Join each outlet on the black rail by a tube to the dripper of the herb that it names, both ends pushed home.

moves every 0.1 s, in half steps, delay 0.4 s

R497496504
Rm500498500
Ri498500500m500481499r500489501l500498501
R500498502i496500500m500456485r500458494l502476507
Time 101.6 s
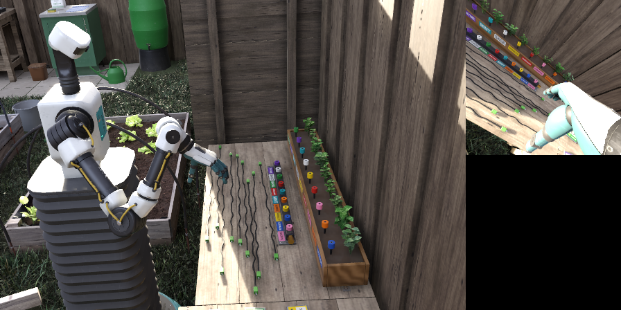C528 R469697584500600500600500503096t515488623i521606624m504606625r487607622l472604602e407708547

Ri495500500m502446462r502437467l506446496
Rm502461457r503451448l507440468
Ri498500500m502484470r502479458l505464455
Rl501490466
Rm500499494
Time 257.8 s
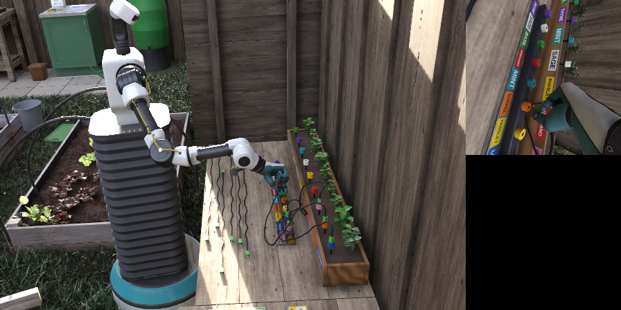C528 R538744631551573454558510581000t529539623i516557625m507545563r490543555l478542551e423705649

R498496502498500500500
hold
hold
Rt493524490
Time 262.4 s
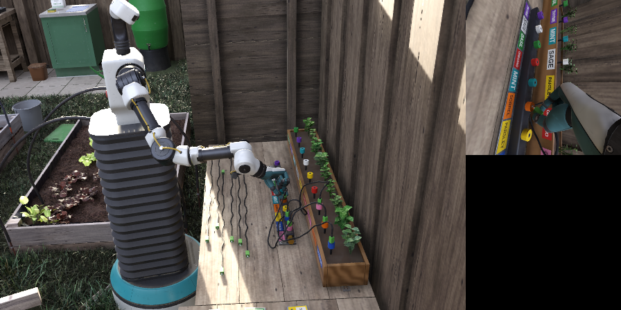C528 R538747630550579465558500581001t524536625i516557625m507545563r490543555l478542551e425702648

R498504512488504487500
R497506514490508488500
R495508513491508486500
R495508513491502486500
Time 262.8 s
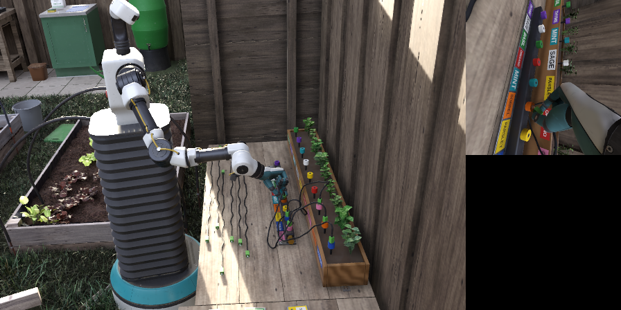C528 R537747630556573461557500582000t525536624i516556625m507545563r490543555l478542551e421704647

R497508514490496488500
R498510512492494490500t501520493i503484494
R498510510495494493500
R500510508499498496500
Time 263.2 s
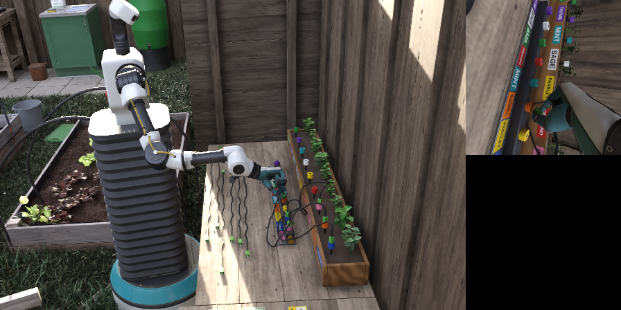C528 R537747631561565454561500580000t525535625i516556625m507545563r490543555l478542551e416707648

R501510506500502498500
hold
R503508507
hold
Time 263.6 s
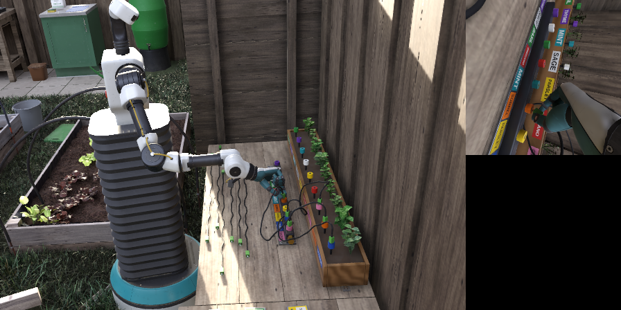C528 R536747632567558453558501582000t525535625i516555625m507545563r490543555l478542551e414708648

hold
hold
hold
R505504507494500507500t501525490i503483493
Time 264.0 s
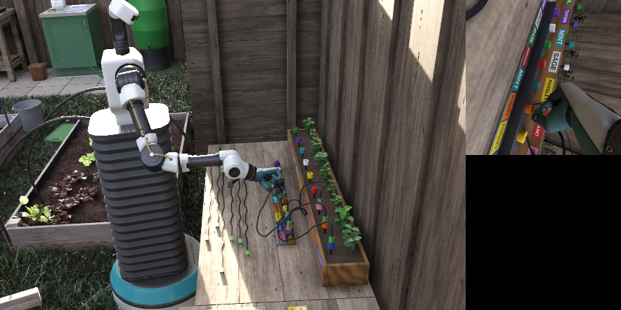C528 R536747633567557452558500581000t525534625i516555625m507545563r490543555l478542551e413709649

R506500509489500514500t501527489i503481492
R508498512487498516500
R508500512487496516500i502479490
R505504507489502514500t500526489i499475487
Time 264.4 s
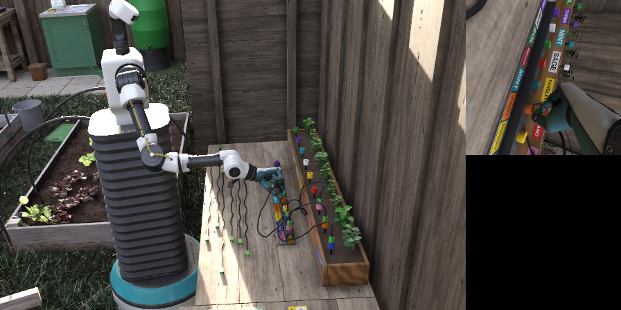C528 R536747633566557451558502581000t526535625i516555625m507545563r490543555l478542551e414709649

R503504507494508511500
R501504506497502505500t503527489i503480491
R501504504500494502500t501527489i503482492
R502508502500498500500
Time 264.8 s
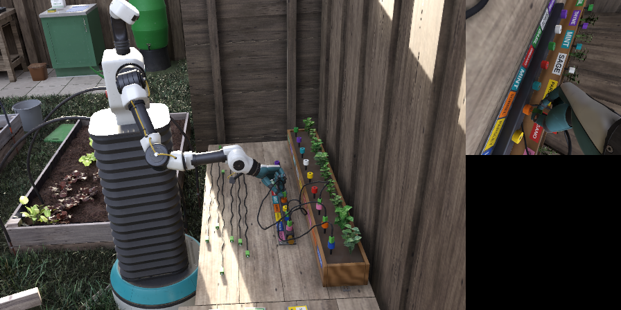C528 R538747634560559446557516581000t526535625i517555625m507545563r490543555l478542551e418710653

R501510504502506500500t498526489i502481491
R499516504502504500500i498477488
R498514502
R500510500500498500500t500527489i502482491
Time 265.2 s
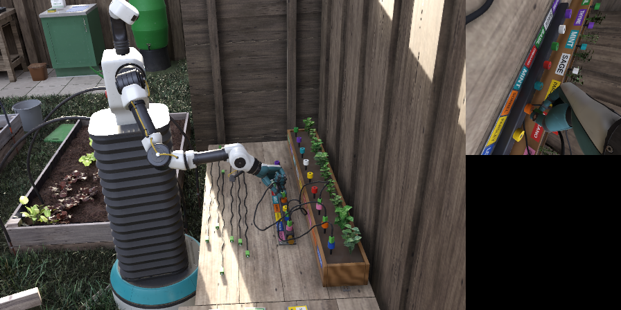C528 R538746634559558445557518580000t531534624i523554625m507545563r490543555l478542551e419710654

Rt499526489i503485493
hold
Rt495525490
hold
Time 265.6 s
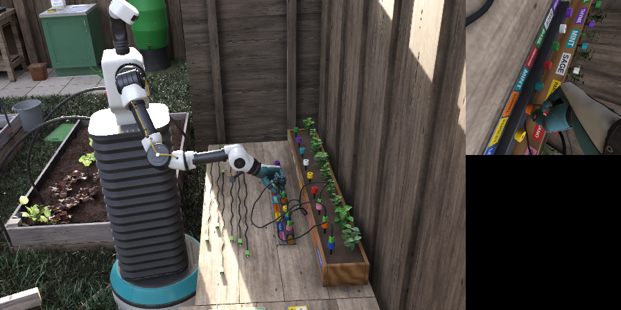C528 R537747633559558444558519580000t531535624i517552624m507545563r490543555l478542551e418711654

Rt492524491i502484493
hold
hold
hold
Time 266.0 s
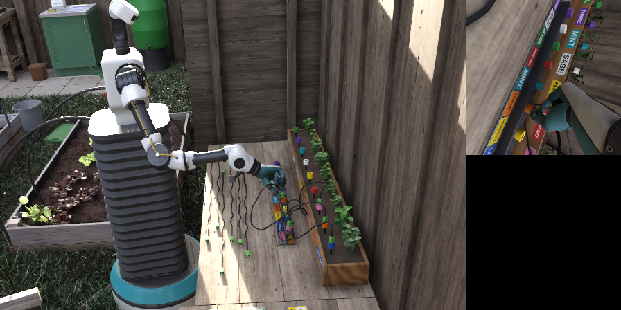C528 R537747634559558444558519580000t533536623i518552624m507545563r490543555l478542551e418711654

hold
hold
R504506503502500500500t491524491i503485493
hold
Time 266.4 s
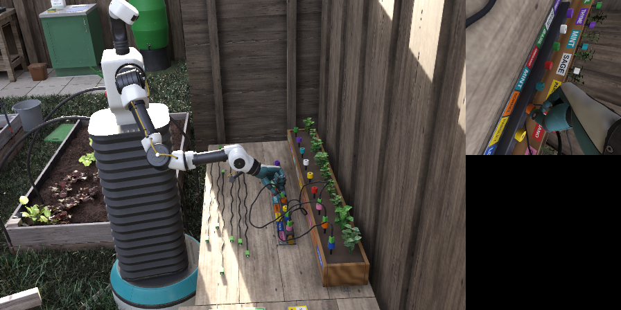C528 R537747634559558444558519580000t533537623i517552624m507545563r490543555l478542551e418711654

hold
hold
R504504503t489521492i502487494
R502500502t489519494i502489496
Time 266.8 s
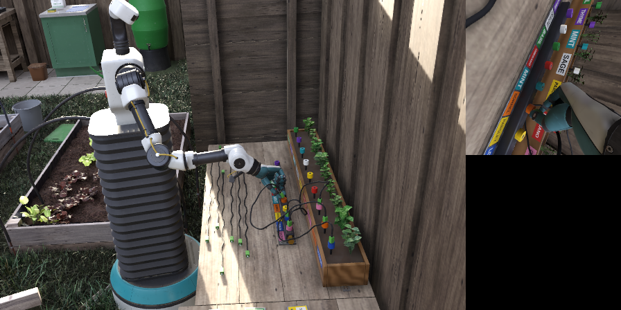C528 R537747634559559444557519580000t532537623i517552624m507545563r490543555l478542551e418711654

R500496500t489517494i502490496
R500494500502500500500t490516495i502489496
R500492500506500501500t491514495i502488495
R498488500512500502500t492513496
R498484498520502504500i502487495
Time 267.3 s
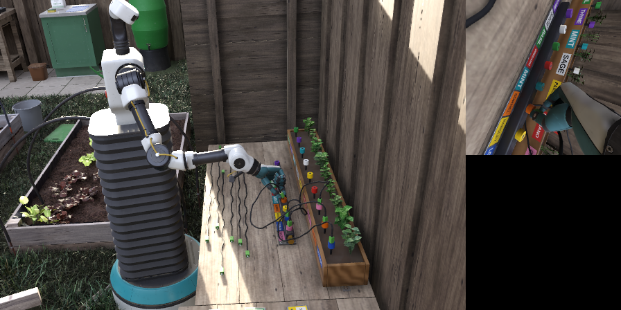C528 R537747634559559444557518580000t530537624i516554625m507545563r490543555l478542551e418711653

R500486498525502507500t493512496
R501486496531502508500i502487495
R501488496531502508500
R499490496522502504500t494512496
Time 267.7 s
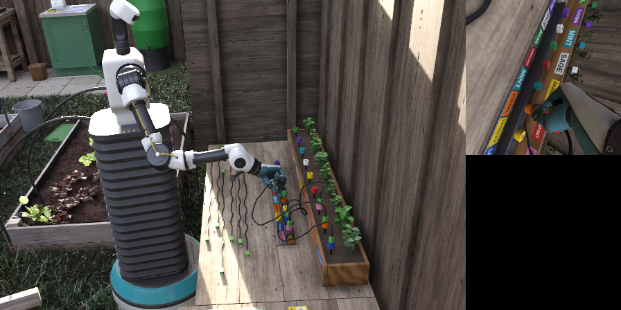C528 R537746633558563448557514581000t527537624i516557626m507545563r490543555l478542551e418708651

hold
hold
hold
hold
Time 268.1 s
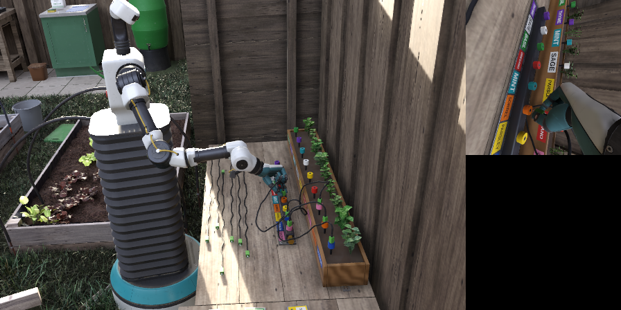C528 R537745633553575461558501581000t526537624i516557626m507545563r490543555l478542551e421703647

hold
hold
hold
hold
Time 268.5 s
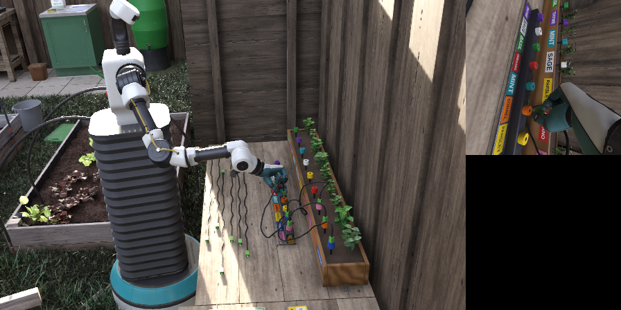C528 R537745632553576462559500581000t526537624i516557626m507545563r490543555l478542551e421703647

Rt497511496
Rt503511496
hold
Rt502510497i502489496
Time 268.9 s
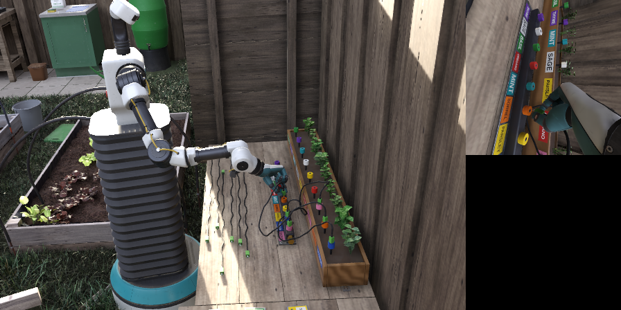C528 R537745632553576462559500581000t526537624i516557626m507545563r490543555l478542551e421703647

Rt499508498i502492497
Rt497506499i501493498
Rt497504499i501495498
hold
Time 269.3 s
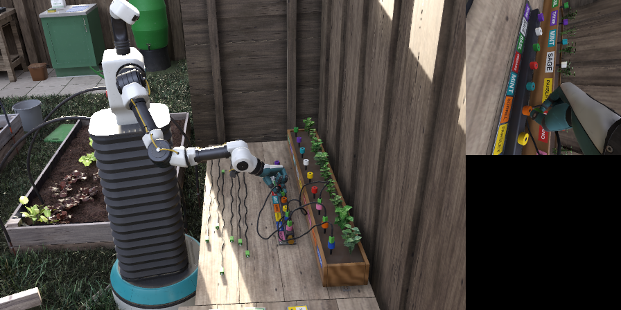C528 R537745632553576462559500581000t533539623i516554625m507545563r490543555l478542551e421703647

hold
hold
hold
Rt500504498
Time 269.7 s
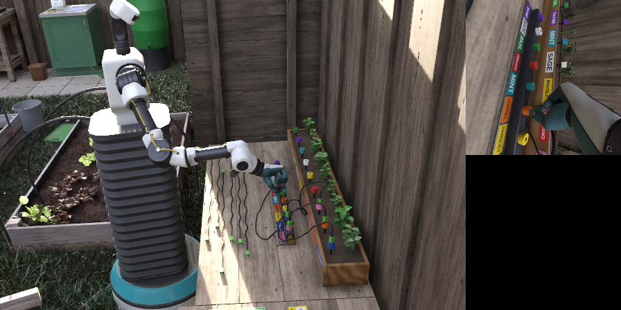C528 R537745632553576462559500581000t535539623i516554624m507545563r490543555l478542551e421703647

Rt494505499
hold
Rt493504500
Rt495505499
hold
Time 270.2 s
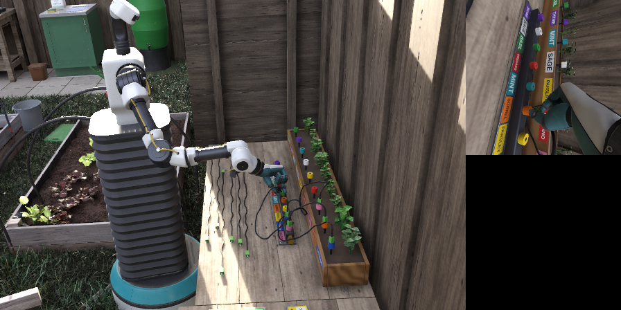C528 R537745632553576462559500581000t536539622i517554624m507545563r490543555l478542551e421703647

hold
hold
hold
hold
